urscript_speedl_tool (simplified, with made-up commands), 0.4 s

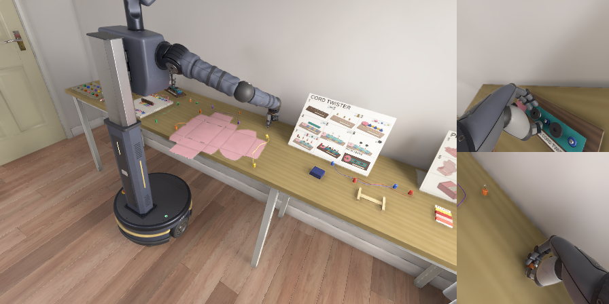R 313 708 1296, 0 100 0, 27 0 96, 5, tips 15 36 124, 24 53 126, 6 57 126, -10 42 59, -22 40 54. L -375 659 1752, 2 100 0, 17 0 -99, 30, tips 15 -24 124, 24 -69 125, 6 -70 125, -10 -40 66, -21 -39 60. Base. Camera 723, 5 59 81, 100 -8 0

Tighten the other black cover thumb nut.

right: speedl(in_tool([0.000, 0.000, 0.000, 0.00, 0.00, 0.00]), a=5)
right: rq_move(255)
right: set_thumb([0.000, 0.000, 0.000])
right: set_index([0.000, 0.000, 0.000])
right: set_middle([0.000, 0.000, 0.000])
right: set_ring([0.000, 0.000, 0.000])
right: set_little([0.000, 0.000, 0.000])
left: speedl(in_tool([0.002, -0.004, 0.006, 0.01, -0.01, -0.96]), a=5)
left: rq_move(174)
left: set_thumb([0.000, 0.000, 0.000])
left: set_index([0.000, 0.000, 0.000])
left: set_middle([0.000, 0.000, 0.000])
left: set_ring([0.000, 0.000, 0.000])
left: set_little([0.000, 0.000, 0.000])
set_base([0.000, 0.000, 0.000])
